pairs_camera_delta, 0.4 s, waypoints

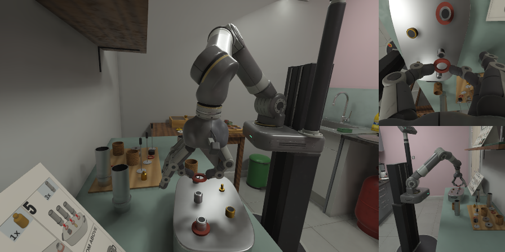R 28 138 481, -9 93 36, -99 -7 -8, 31, tips 0 -28 158, 30 95 176, 0 26 160, -30 94 176. Base. Camera 419, 4 -97 -24

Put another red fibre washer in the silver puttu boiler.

position x=+0 y=+14 z=+3 rotation rx=-0.1 ry=-0.2 rz=+0.0 grip=-15 thumb thumb_x=+0 thumb_y=+3 thumb_z=-1 index index_x=+0 index_y=+10 index_z=-5 middle middle_x=+0 middle_y=-4 middle_z=-2 ring ring_x=+0 ring_y=+10 ring_z=-5 | base forward=+0 left=+0 turn_left=+0.0
